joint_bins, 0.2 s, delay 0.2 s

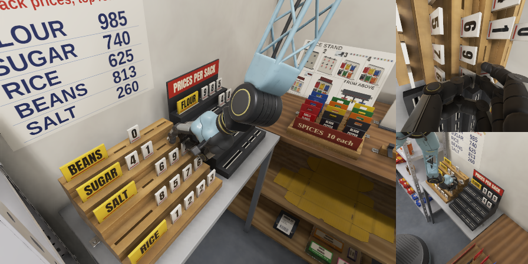R joints 52 54 30 128 12 -37 -38, 658 -251 930, 62 -17 -77, 74 -22 64, 0, tips 0 8 165, 30 50 178, 0 30 180, -30 -25 119. Torso joints 658. Camera 456 196 1364, 29 -74 -61, -93 -37 1

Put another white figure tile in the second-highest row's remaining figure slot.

136 117 128 127 124 142 129 1 128 128 128 128 128 128 128 128 128 128 128 128 128
